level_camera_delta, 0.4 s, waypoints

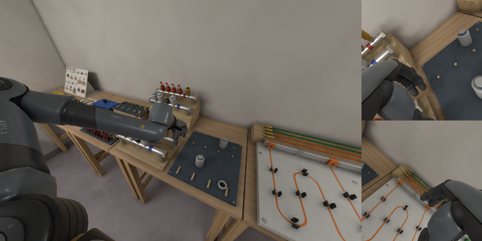R 469 171 101, 0 100 -1, 38 1 93, 96, tips 17 -13 122, 29 106 123, 6 107 125, -18 107 121. L -7 416 429, -1 100 0, -44 -1 -90, 51, tips 17 -13 124, 27 -80 124, 6 -80 125, -13 -40 66. Base. Head 22 36. Camera 574, 0 58 81, 100 0 0

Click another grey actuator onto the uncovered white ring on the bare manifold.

R500500500500500500500 L609558468500500499501t500500500i500500500m500500500r500500500 B500500500
